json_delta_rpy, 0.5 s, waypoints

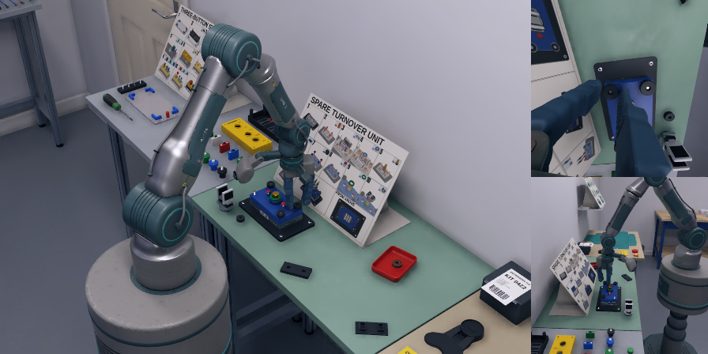R 511 7 936, 0 0 -100, -81 58 0, 29. Base. Camera -745 -1081 2218, 59 56 -58, 68 -74 -2

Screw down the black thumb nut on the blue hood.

{"arm": {"position": {"x": -1.0, "y": -16.5, "z": -5.3}, "rotation": {"roll": 0.5, "pitch": -0.2, "yaw": 68.2}}, "base": {"forward": 0.0, "left": -0.1, "turn_left": 0.0}}
